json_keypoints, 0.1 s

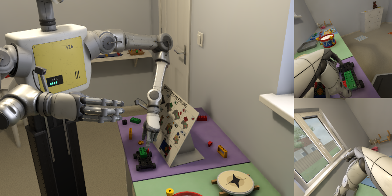R 636 -120 555, 22 94 -25, 97 -18 17, 104, tips 9 -10 133, 25 112 135, 7 113 135, -11 113 131. L 301 286 100, -15 -30 -94, -88 47 -1, 55, tips 11 -2 134, 16 -100 135, 7 -47 80, -11 -44 71. Base. Camera 1247 -518 879, -69 60 -40, 67 74 -4
{"right": {"points": [609.2, -232.7, 585.1, 575.7, -108.4, 544.4, 695.5, -130.7, 565.4], "thumb": [8.8, -9.9, 133.1], "index": [24.9, 112.2, 134.9], "middle": [6.5, 112.7, 135.3], "ring": [-11.4, 113.1, 131.4]}, "left": {"points": [319.0, 322.6, 213.0, 267.4, 304.0, 99.8, 333.7, 268.3, 100.5], "thumb": [10.6, -1.6, 134.0], "index": [16.5, -99.6, 135.5], "middle": [6.7, -46.6, 79.7], "ring": [-10.6, -43.9, 70.8]}, "base": [0.0, 0.0, 0.000]}

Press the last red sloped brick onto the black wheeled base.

{"right": {"points": [609.1, -232.9, 585.0, 575.6, -108.7, 544.4, 695.4, -131.0, 565.5]}, "left": {"points": [321.3, 329.7, 218.2, 268.3, 311.4, 105.6, 334.7, 276.1, 105.3], "thumb": [10.9, -2.2, 134.0], "index": [16.6, -99.5, 135.5], "middle": [6.7, -47.1, 79.4], "ring": [-10.6, -43.9, 70.5]}}
